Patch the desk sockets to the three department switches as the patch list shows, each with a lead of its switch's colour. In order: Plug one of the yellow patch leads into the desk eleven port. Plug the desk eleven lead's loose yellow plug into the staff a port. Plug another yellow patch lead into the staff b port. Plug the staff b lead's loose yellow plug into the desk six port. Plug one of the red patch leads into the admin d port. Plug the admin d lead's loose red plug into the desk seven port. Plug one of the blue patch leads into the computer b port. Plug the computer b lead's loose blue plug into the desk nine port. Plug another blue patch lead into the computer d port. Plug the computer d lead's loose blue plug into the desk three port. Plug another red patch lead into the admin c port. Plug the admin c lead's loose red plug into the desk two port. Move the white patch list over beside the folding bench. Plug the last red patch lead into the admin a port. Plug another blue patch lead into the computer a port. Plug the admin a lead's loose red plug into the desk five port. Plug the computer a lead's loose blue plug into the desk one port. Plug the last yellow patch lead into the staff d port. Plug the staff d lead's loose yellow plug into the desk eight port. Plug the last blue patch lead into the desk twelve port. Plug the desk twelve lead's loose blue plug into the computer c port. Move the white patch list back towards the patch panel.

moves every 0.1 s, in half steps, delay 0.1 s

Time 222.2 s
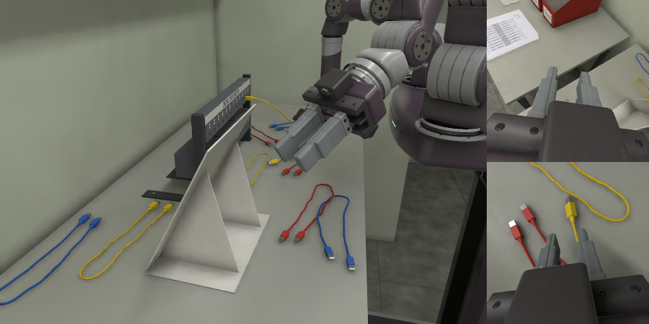C525 R539632564442572462446500584026e579522581 L516557368430553452444500583029e587469420

R501498498
R496502498502500496500
R491504495505500494500
R485510490509498487500
R478514486512498481500
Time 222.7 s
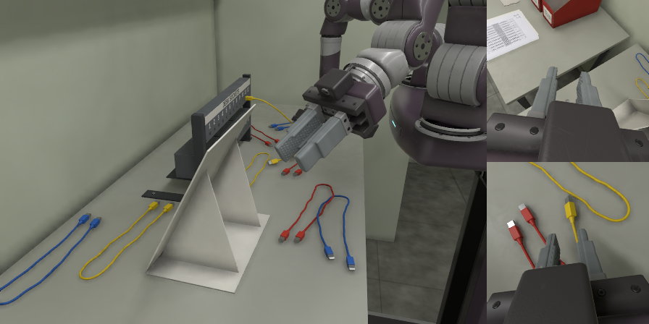C525 R538633563444574464446500584026e577521579 L516557368430553452444500583029e587469420

R472518485513498480500
R472522488516500479500
R480526490510500485500
R490526493505500491500
R496522498
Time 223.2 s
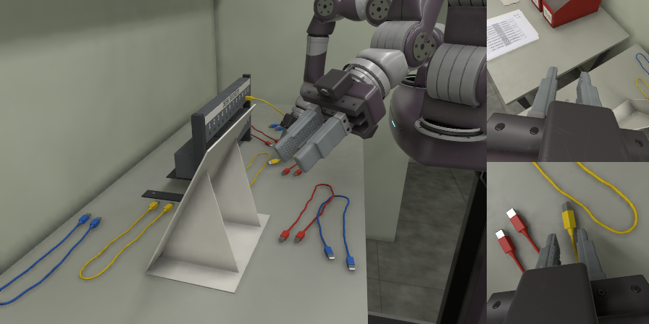C525 R531638560458586472445500583026e567521569 L516557367430553452444500583029e587469420

R500518500
R501512498
R501506498
hold
hold
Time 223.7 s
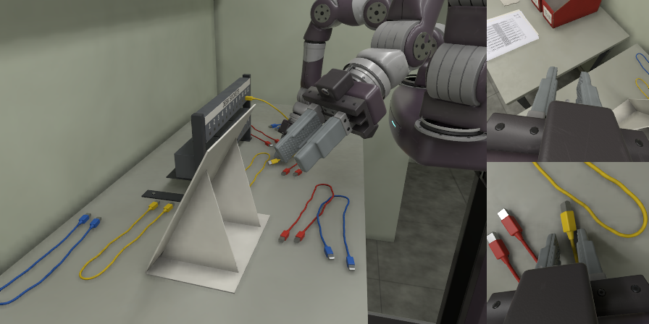C525 R530643559459587473445501583026e565525569 L516557368430553452444500583029e587469420

hold
R499502502
R497504501
R498502499
R500500500
hold
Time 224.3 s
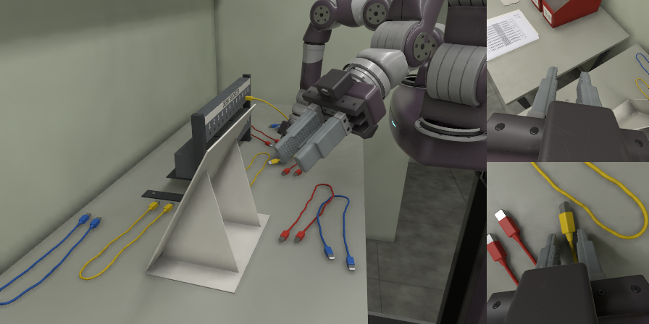C525 R530644560459587473445501584026e565526569 L516557368430553452444500583029e587469420

hold
R502498501502500501474
hold
R501500498500500500500
hold
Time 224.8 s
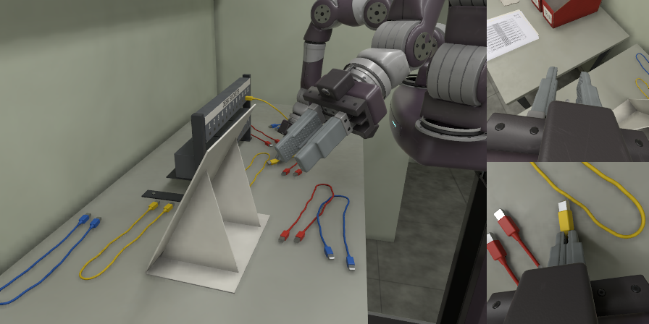C525 R530643560459587473445499584003e565525569 L516557367430553452444500583029e587469420

R501498498
R503488499
R503472499
R503452499
R501440498
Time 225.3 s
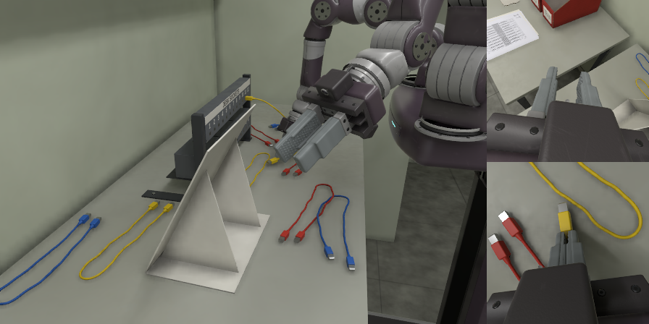C525 R530640560459587473445500584003e566523568 L516557368430553452444500583029e587469420

R500438500
R501448498
R503464499
R503480499
hold
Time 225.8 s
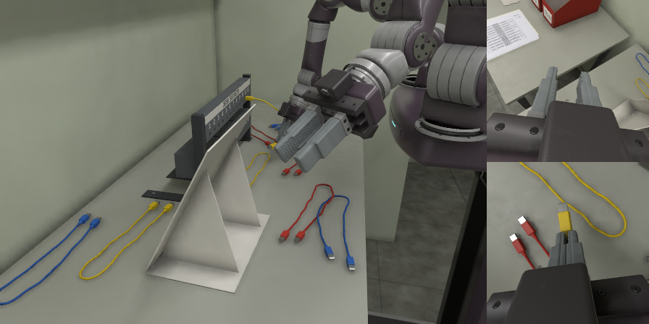C525 R530627560459587473445500584003e569510566 L516557367430553452444500583029e587469420

hold
hold
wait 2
R499498493497494496500
R496500482494488495500
R491504466492478489500
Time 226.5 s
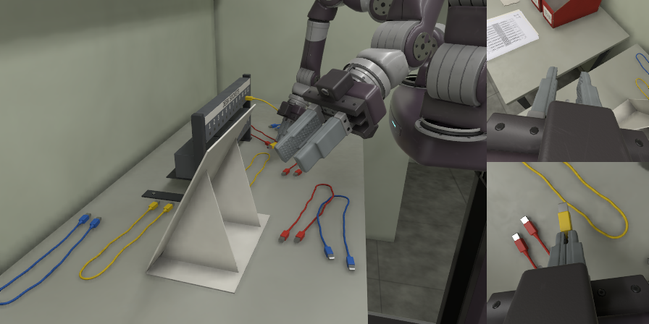C525 R529627558461587471442502582003e569510566 L516557368430553452444500583029e587469420

R486506450488468485500
R484508440485462481500
R486508436482458477500
R486508436482456477500
R487508439482456477500
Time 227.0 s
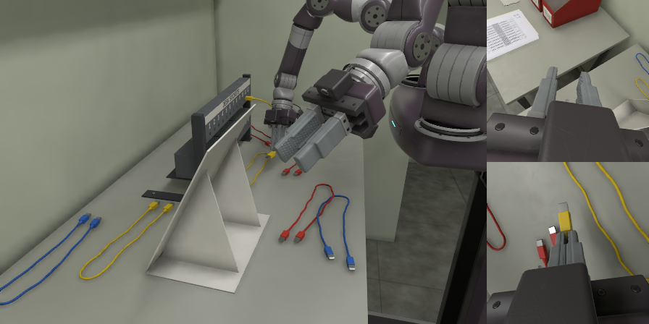C525 R525629544489587451421522558003e560516560 L516557367430553452444500583029e587469420

R488510444483462480500
R489514452487468482500
R491520461490476488500
R495524470495484493500
R497528480496492498500
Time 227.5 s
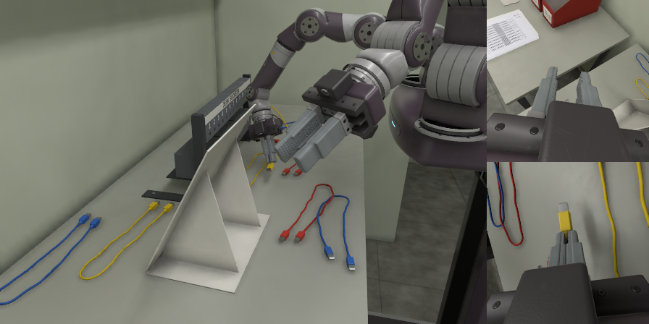C525 R521633531520580443413541528003e551532552 L516557367430553452444500583029e587469420

R498530487
R498528490498500499500
R498526490500500500500
R499518493
R502510496
